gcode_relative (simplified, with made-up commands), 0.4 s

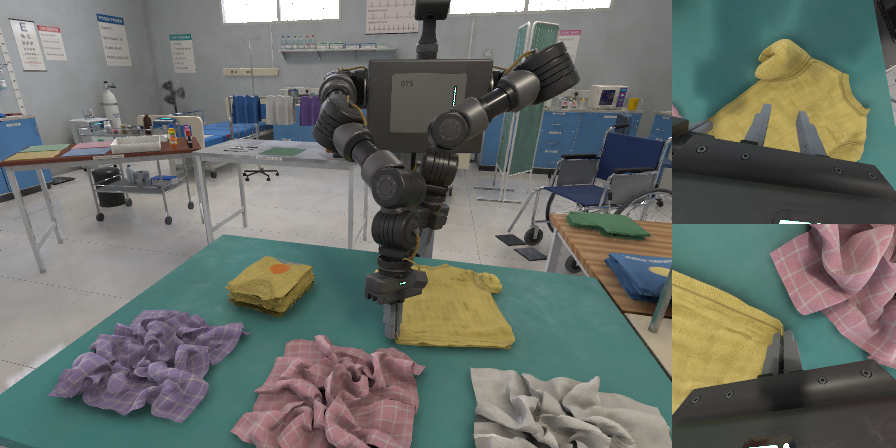R 688 -124 798, 22 0 -97, 60 -79 14, 3. L 494 -60 882, 0 -16 -99, -63 76 -12, 36. Base. Camera 1311 -198 1277, -93 -6 -37, -6 100 0

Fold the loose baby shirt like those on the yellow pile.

T1 G91 G1 X0.0 Y0.0 Z0.0 A0.0 B0.0 C0.0 S4.9
T2 G91 G1 X-15.1 Y-27.8 Z-10.5 A-0.9 B-3.0 C-15.6 S35.9
